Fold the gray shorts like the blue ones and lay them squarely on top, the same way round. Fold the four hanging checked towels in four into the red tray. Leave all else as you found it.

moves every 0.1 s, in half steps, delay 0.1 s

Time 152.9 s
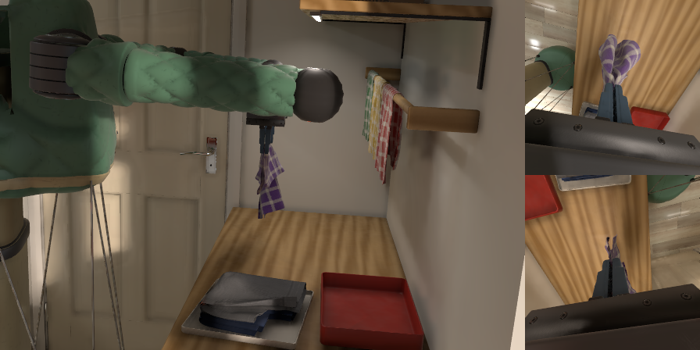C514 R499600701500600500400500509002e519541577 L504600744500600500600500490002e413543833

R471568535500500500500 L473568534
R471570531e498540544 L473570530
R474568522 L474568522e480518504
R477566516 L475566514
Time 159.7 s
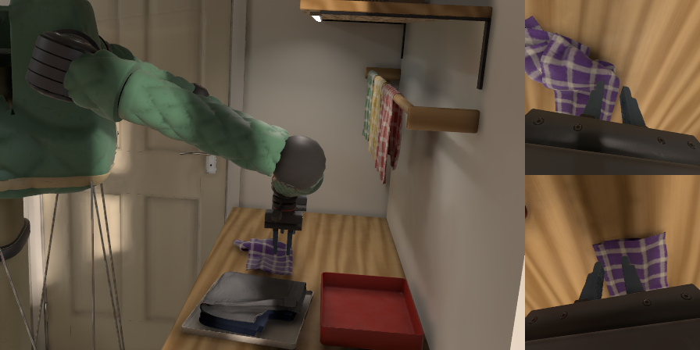C514 R514675694499600500400499509032e513576575 L522672739500600500600500490026e433574816

R422500501e497512510 L458472522500500500507
R422502499 L460474522
R430502498 L464476519
R444500499 L471480515
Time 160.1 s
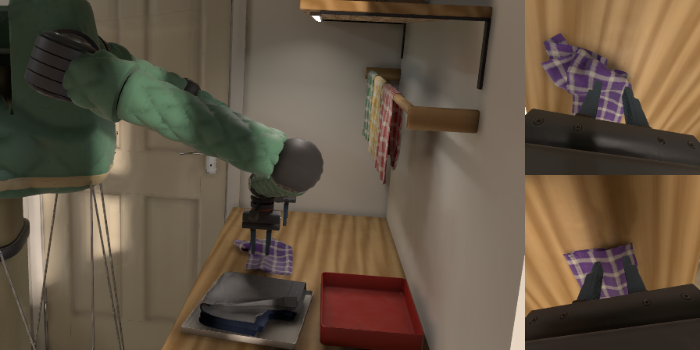C514 R498676694500600500400500509031e512578576 L514667744500600499600500490033e425570822

R462500497500500502503 L479484508
R478498498 L488490503
hold
hold
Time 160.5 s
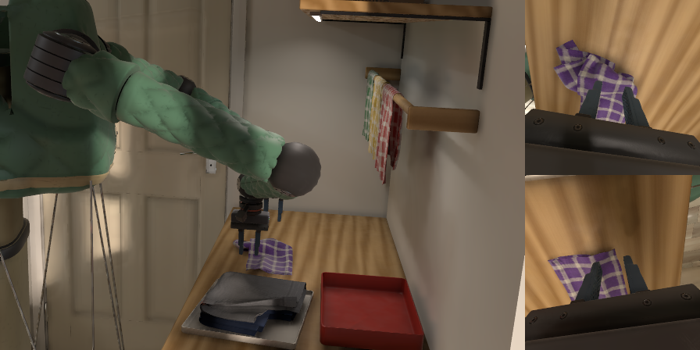C514 R491676694500600500400500509034e511581576 L510665746500600499600500490033e420569825

hold
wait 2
R500506500
R502518502500500500496
R502530502
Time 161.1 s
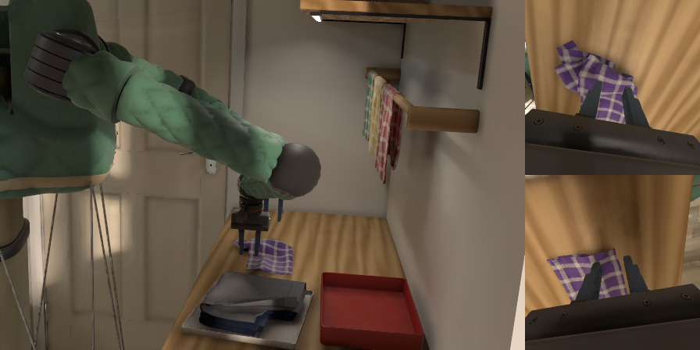C514 R492677695499600500400500509034e511581577 L510665746500600499600500490033e420568825

R504534504500500498493
R502534502e493518517
R500530500502500500500e495514514
R500526500
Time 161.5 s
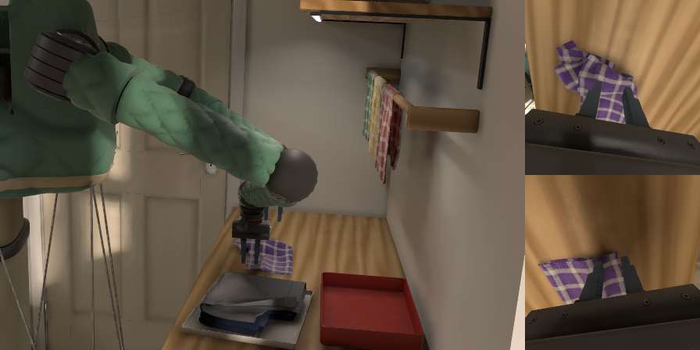C514 R493685696500600499400500509027e510585579 L510665746500600499600500490033e420568825

R500522498
R498514498
R498510498
R498506498
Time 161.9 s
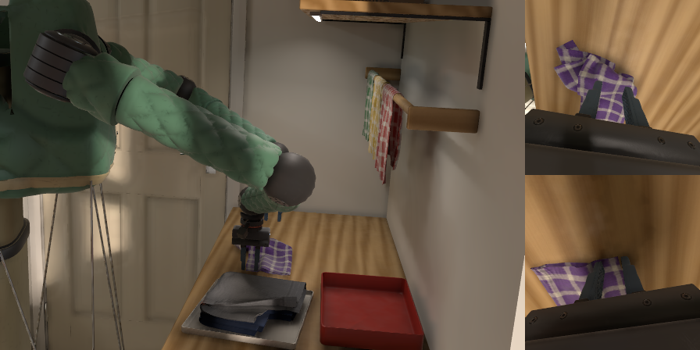C514 R493689696500600500400500509027e509587579 L510665746500600499600500490033e420569825

hold
hold
hold
R500506498500500502495
R502506498500500502491 L500496498
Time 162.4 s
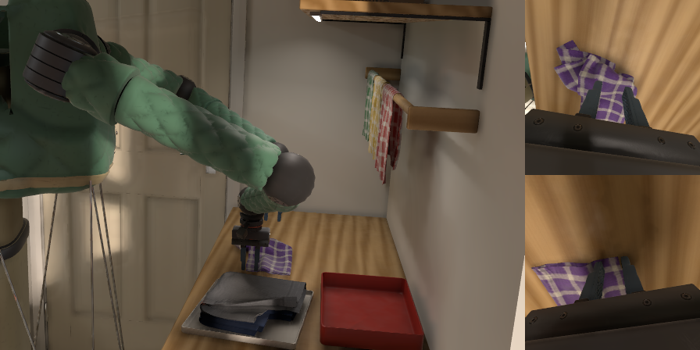C514 R493689696501600500400501509027e509587580 L510665746500600499600500490033e420569825

R504504498
R502504498500500502494
R504504498
R504504496500500502494
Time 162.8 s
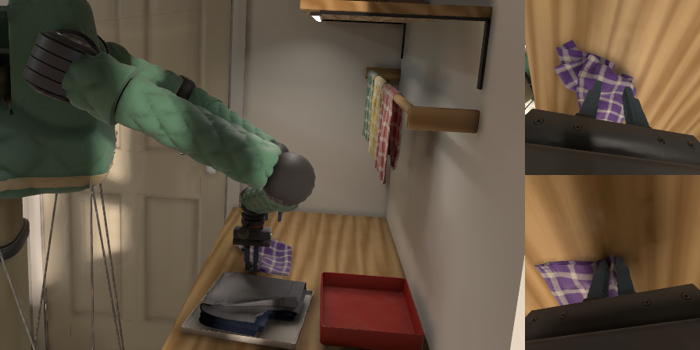C514 R494689696500600500400500510012e509587580 L510665746500600499600500490033e420569825

R506504495500500500494
R506504495500500500495
hold
hold
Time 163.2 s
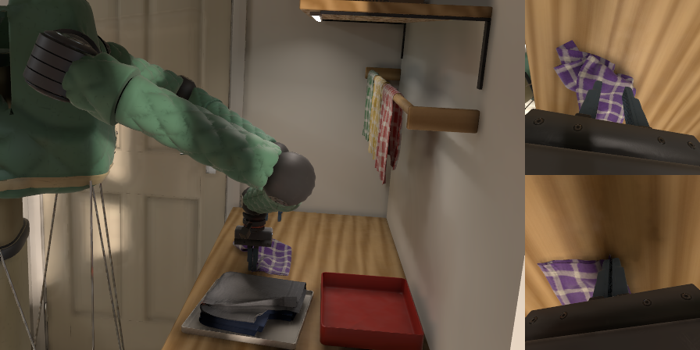C514 R495689696500600500400500509002e509587579 L510665746500600499600500490033e420569825

hold
R506496495
R512486495 L498496496
R518470496 L497496492
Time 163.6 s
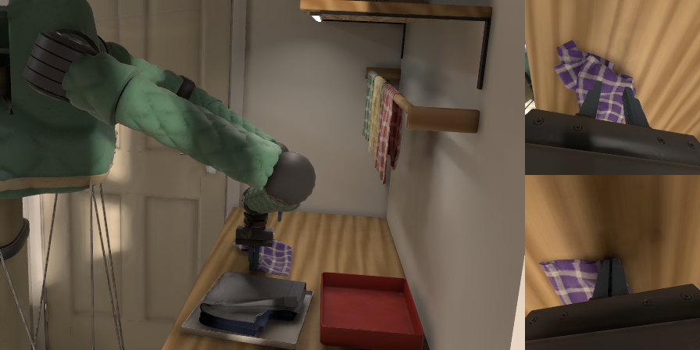C514 R496689695500600500400500509002e509587579 L510665746500600499600500490033e420569825

R522456496 L497496490
R528450494 L497496486
R532452493e512468497 L497496484
R538450495 L494498480
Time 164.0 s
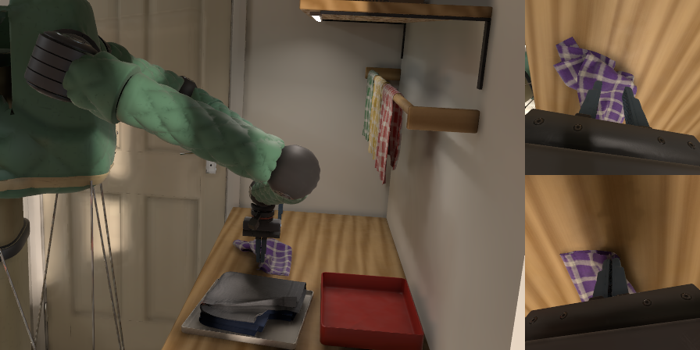C514 R501680695500600500400500510002e511582577 L510665744500600499600500490033e421569825

R540452497 L494498476
R544452494 L492500473
R545454492 L489500469
R547458490 L489500465e523508486
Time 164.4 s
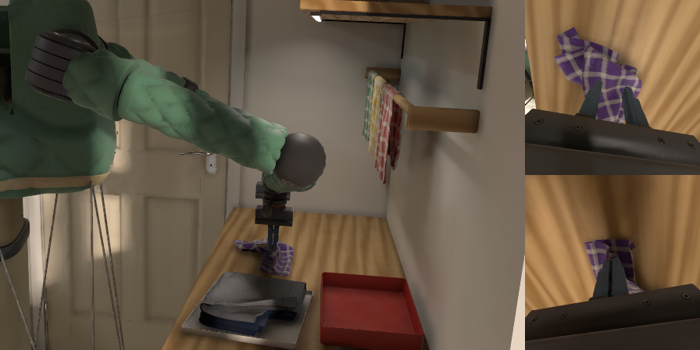C514 R510671694500600500400500509002e513575575 L509665739500600500600500490033e423570823

R551460492 L487500461
R551470492 L487500461
R549482492e505486508 L489502461
R551492492 L490504457
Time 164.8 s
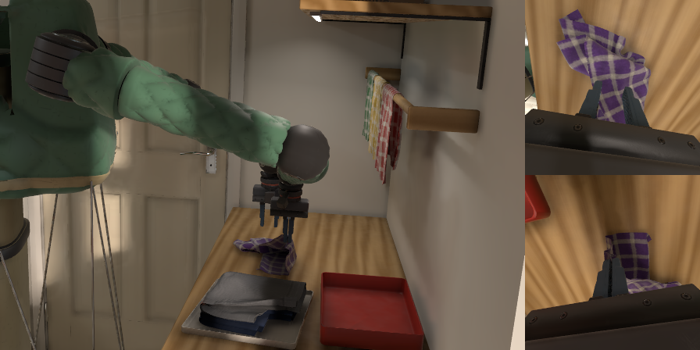C514 R521664692500600500400500510002e514570572 L507666732500600500600500490033e426571821

R553500491 L490506453
R555510489 L488508451
R557516489 L487510445
R557520489 L489512443
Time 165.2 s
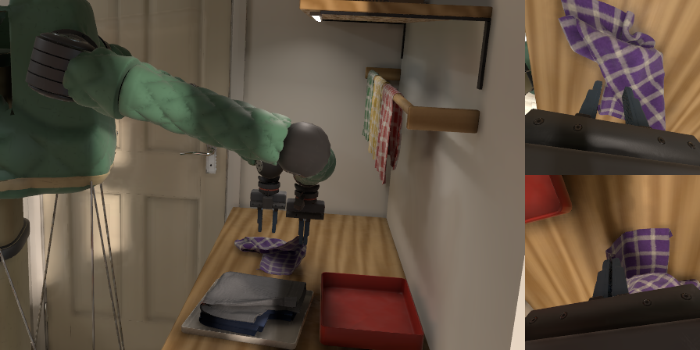C514 R533665691499600500400500510002e515569572 L505668722500600499600500490033e430575818

R553524491 L491512441
R549526492e498516524 L491512441e537522465
R545528492e498516526 L489512443e537520465
R537532491 L490510449
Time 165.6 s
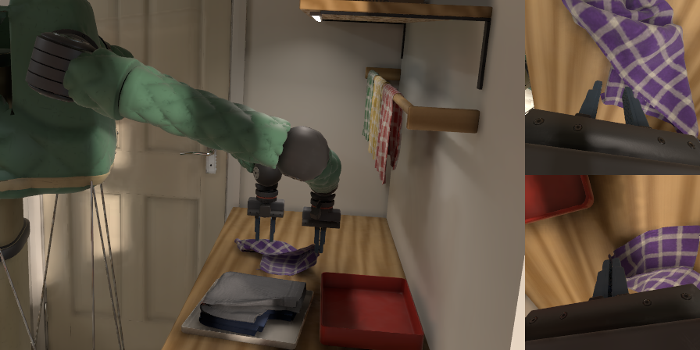C514 R545671689500600500400500509002e514571574 L503671710500600500600500490033e436579812

R531536491 L490510451
R524530494 L493508460
R516520495 L496504472
L497500486
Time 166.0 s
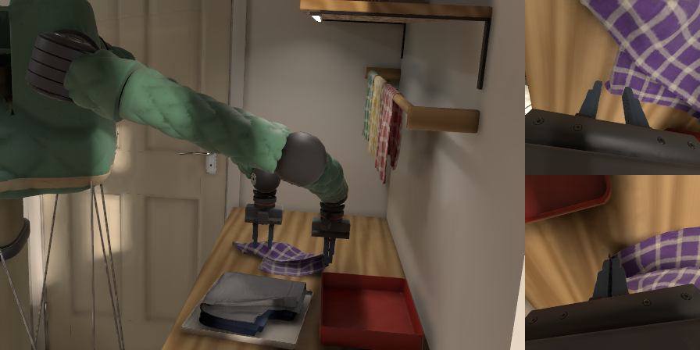C514 R551678688500600500400500509002e513575577 L502674701500600500600500490033e441583807

R500500498 L497498494
hold
hold
R498498498
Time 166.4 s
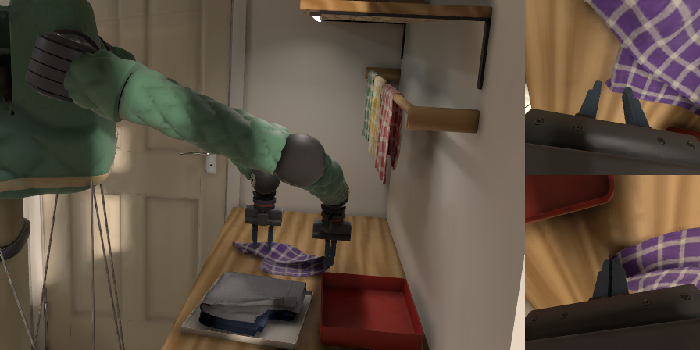C514 R552679688500600500400500510002e513576577 L501674700500600499600500490033e441584806

L500498496
L499504492
L497514486
L496526478
L498532474
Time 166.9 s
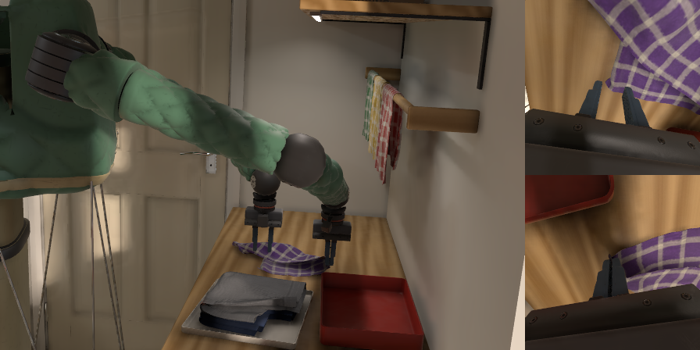C514 R552679688500600500400500510002e513576577 L502675699500600499600500490033e442585805

L498534474
L498534478
L499528486
L497524494
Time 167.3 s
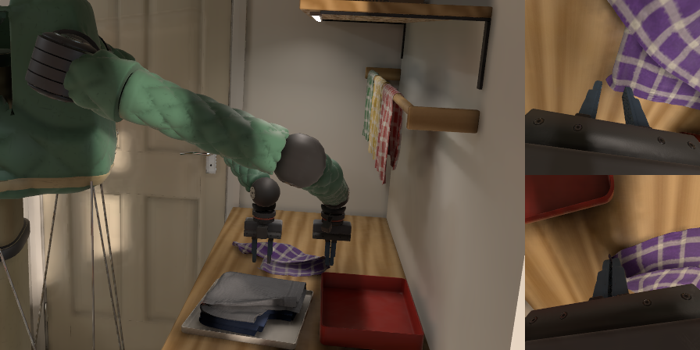C514 R552679688500600500400500509002e513576577 L501683694500600500600500490033e444590800

L498520498
L498518498
L498514496e509506487
L498510496
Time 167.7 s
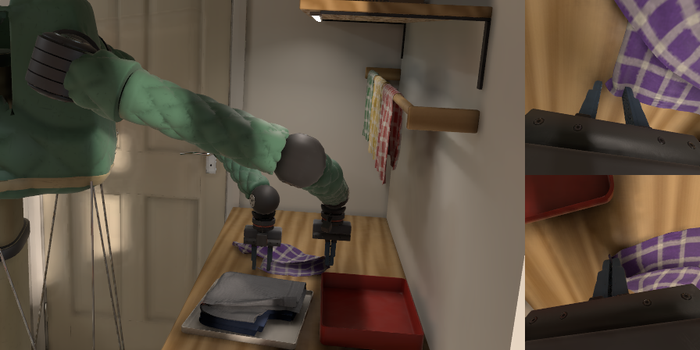C514 R552679688500600500400500509002e513576577 L501688694500600499600500490033e444593799

L500504498
L498506498
hold
hold
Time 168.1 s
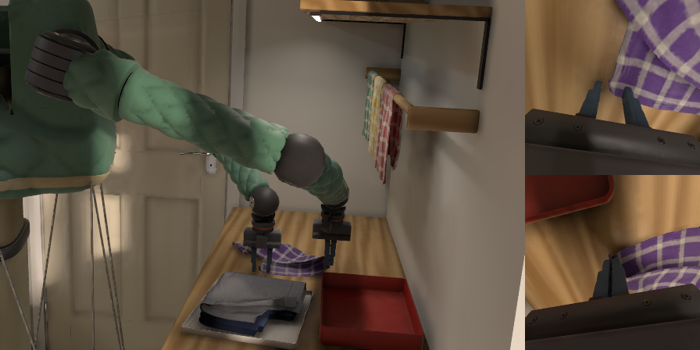C514 R552679688500600500400500509002e513576577 L501689693500600499600500490033e444593798

L500504498502500500496
L502504498502500502491
L504504498500500502500
L504504500500500502486
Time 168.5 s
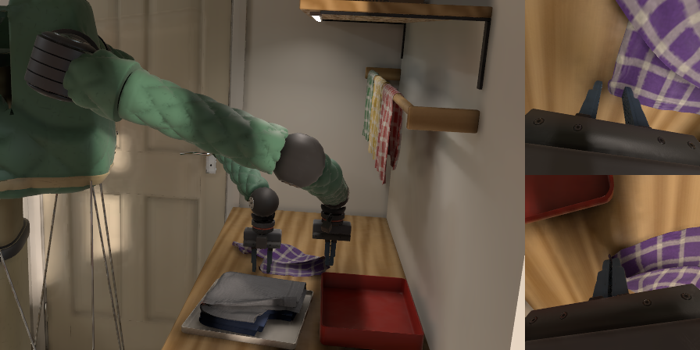C514 R552679688500600500400500510002e513576577 L502689693501600500600499491033e445593798

L500504500
L500504500500500500494
L502504500
L502504500500500500494
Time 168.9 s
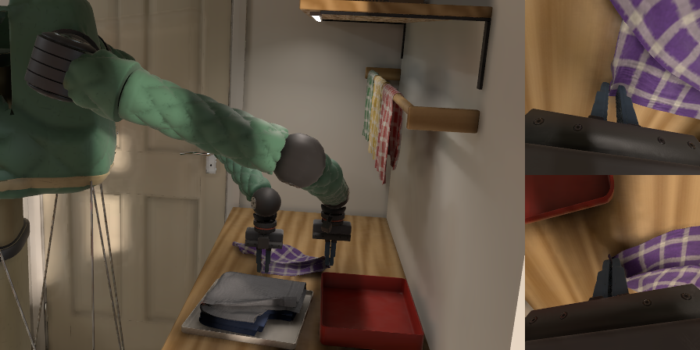C514 R552679688500600500400500510002e513576577 L503689693500600500600500490013e445593798

L504504500502500502494
L504504500
L504504500500500500500
hold
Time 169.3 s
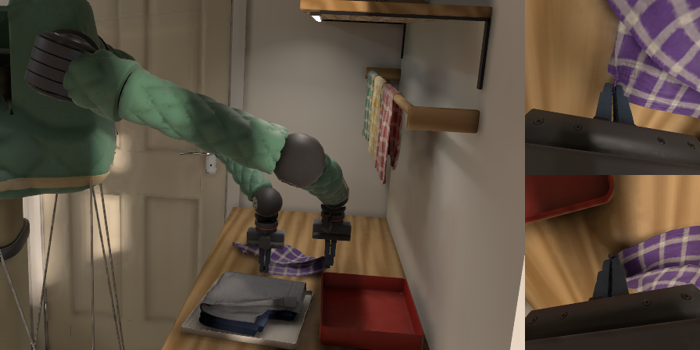C514 R552679688500600500400500509002e513576577 L504689693500600500600500490005e446593797

hold
hold
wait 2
R498494498 L496498498
R498492498 L496490500
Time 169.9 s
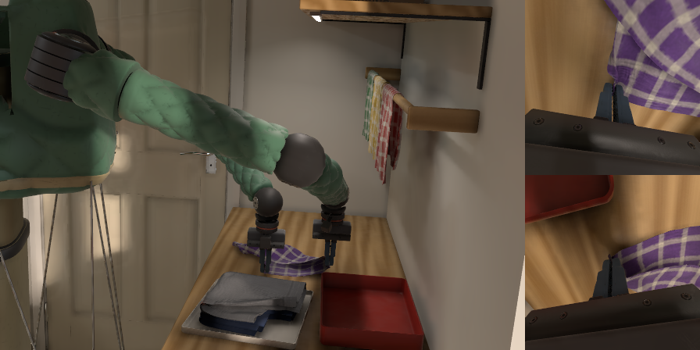C514 R552679688500600500400500509002e513576577 L504689693500600499600500490005e446593797

R498486498 L496478500500500500495
R498480498 L496466500
R498472498 L494456499
R498468500 L492448499
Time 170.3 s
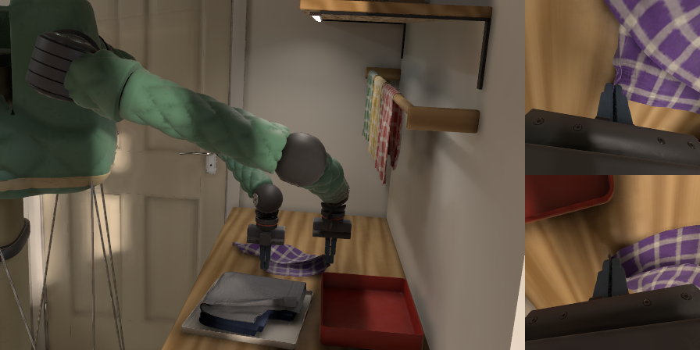C514 R552677688500600500400500509002e513575577 L504686694500600499600500490002e445591799

R498462502 L492442501
R498456504e505482512 L494438505e509470509
R499448506e507478511 L495434506
R497440510e507476513 L493428509
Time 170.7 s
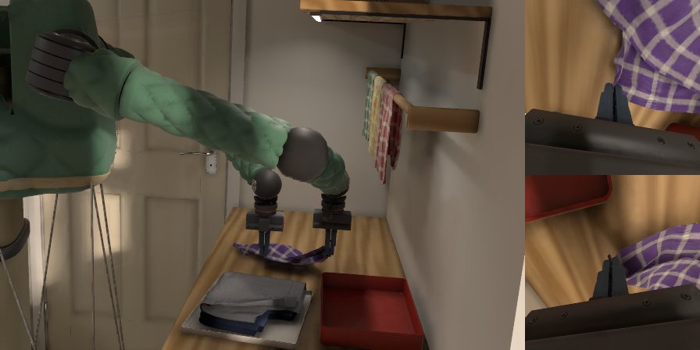C514 R552670689500600500400500510002e514571576 L503674694500600499600499491002e445586802

R495432512e507476513 L493424511
R493424515e507476513 L493420515
R493420515e507474513 L493416515
R491418515e507470513 L493414513
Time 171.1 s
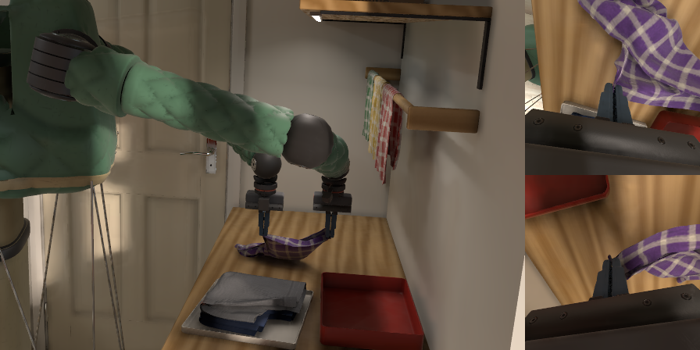C514 R551657692500600500400500510002e516564576 L502659697500600499600499491002e444578807

R491414513e507466513 L491412509
R493416511e507466513 L491416507
R493418507e507464511 L492414505
R490422501 L490416501
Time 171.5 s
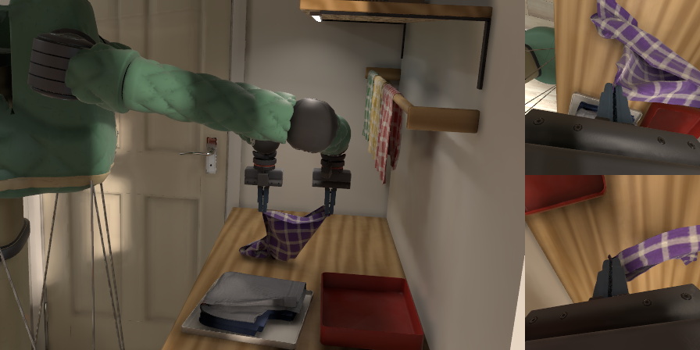C514 R550639695500600500400500509002e518555576 L500641700501600499600499490002e443569811

R490418499 L490416497
R490414497 L488414495
R490414495 L488412495
R488412495e502464500 L488408495
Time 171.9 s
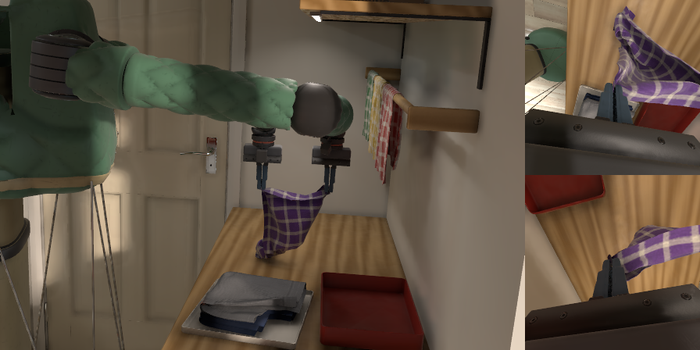C514 R548623696500600500400500509002e519547574 L499624700500600499600500491002e443562813

R487414493e502462502 L488412495
R489414493e502460502 L487414493
R489420491e502468502 L487418491e510488497
R491418491e500468502 L489418489e516462495
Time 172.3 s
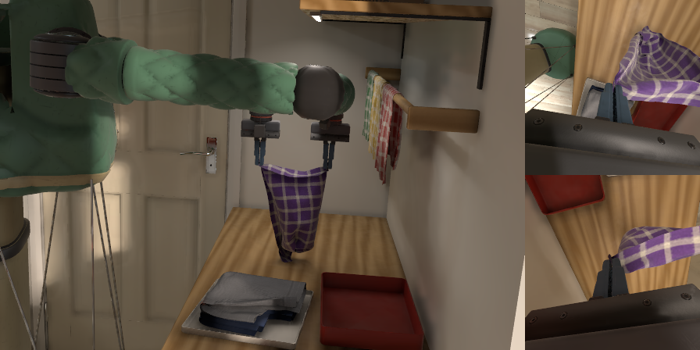C514 R546605695500600500400500510002e519537572 L496606700500600499600500491002e444553814

R491424489e500470500 L491424487e519454490
R491430485e500478500 L490428483
R490432475e497476488 L490434475
R491436465e496478482 L491434467
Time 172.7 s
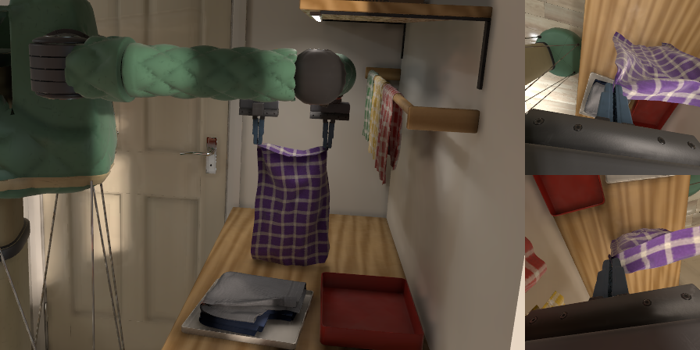C514 R545590693500600500400500509002e519529569 L494590697500600499600500490002e447545813

R490446459e494482472 L488446459502500502500
R493446460 L492446459
R491464467 L493464464
R494472476 L496474476
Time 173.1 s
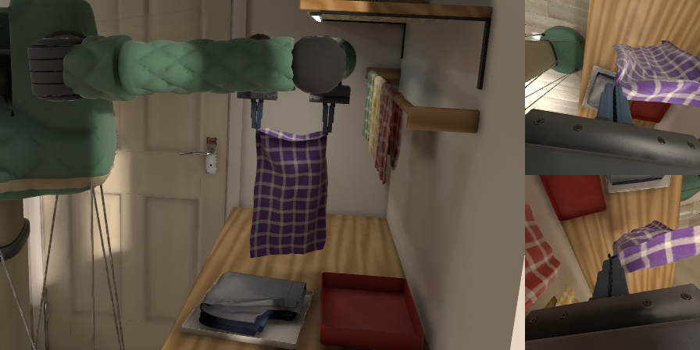C514 R543578686500600500400500509002e517523562 L493578690500600500600500491002e454540808

R495486486 L495486486
hold
hold
hold
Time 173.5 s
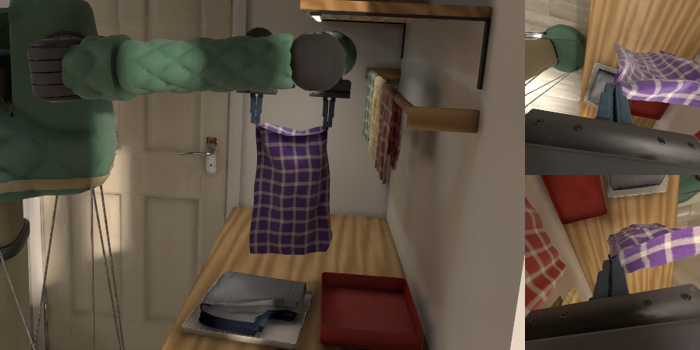C514 R543575683500600500400500509002e516522559 L492575687500600500600500491002e456538805

hold
hold
hold
hold
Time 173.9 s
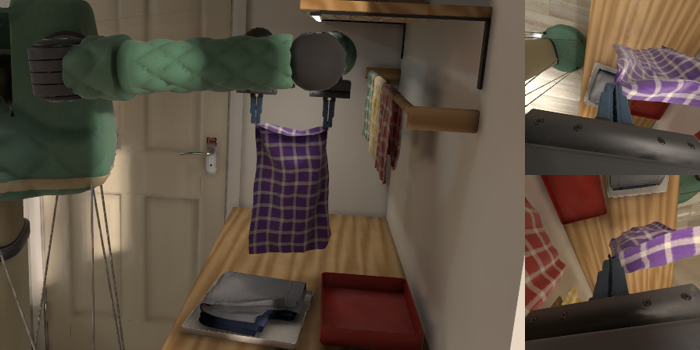C514 R543575683500600500400500509002e516522559 L492575687500600500600500491002e456538805

hold
hold
hold
hold
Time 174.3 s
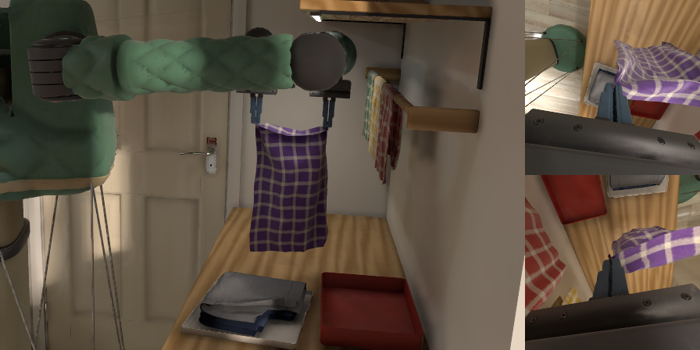C514 R543575683500600500400500510002e516522559 L492575687500600500600500491002e456538805

hold
hold
hold
hold
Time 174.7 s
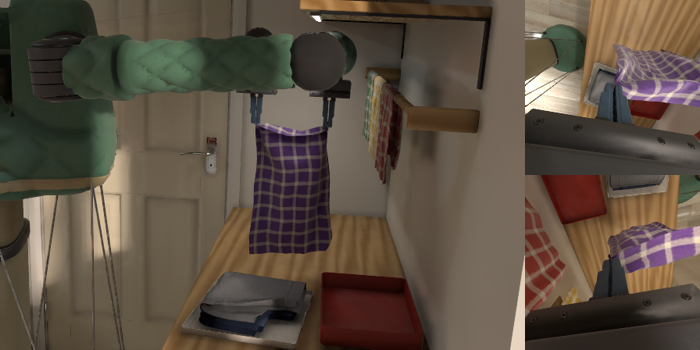C514 R543575683500600500400500509002e516522559 L492575687500600500600500491002e456538805

hold
hold
hold
hold
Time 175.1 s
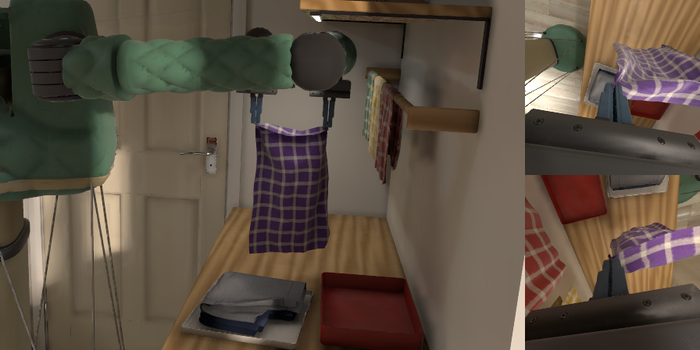C514 R543575683500600500400500509002e516522559 L492575687500600500600500491002e456538805

hold
hold
hold
hold
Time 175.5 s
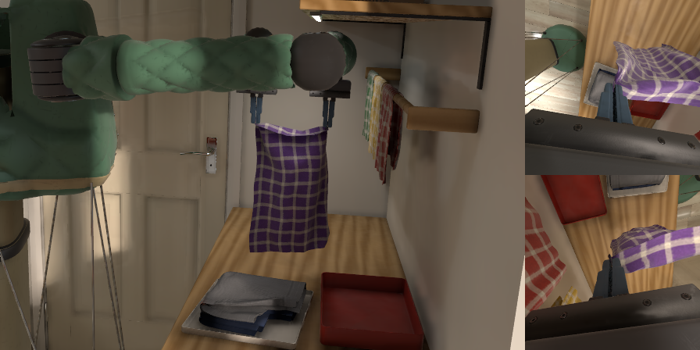C514 R543575683500600500400500509002e516522559 L492575687500600500600500491002e456538805

hold
hold
hold
hold
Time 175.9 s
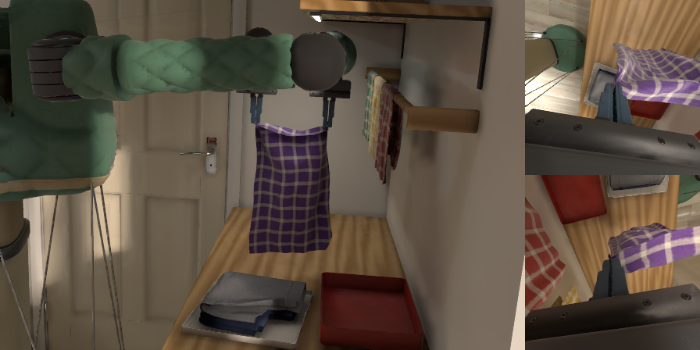C514 R543575683500600500400500509002e516522559 L492575687500600500600500491002e456538805

hold
hold
hold
hold
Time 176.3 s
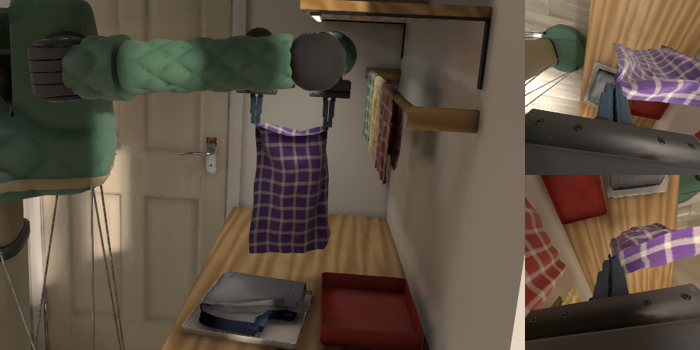C514 R543575683500600500400500509002e516522559 L492575687500600500600500491002e456538805

hold
hold
hold
hold
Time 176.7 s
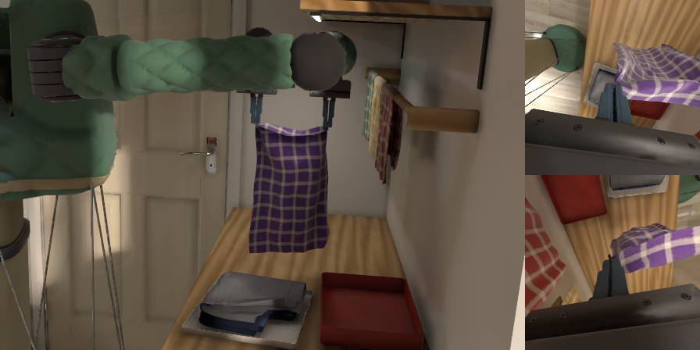C514 R543575683500600500400500509002e516522559 L492575687500600500600500491002e456538805

hold
hold
hold
hold
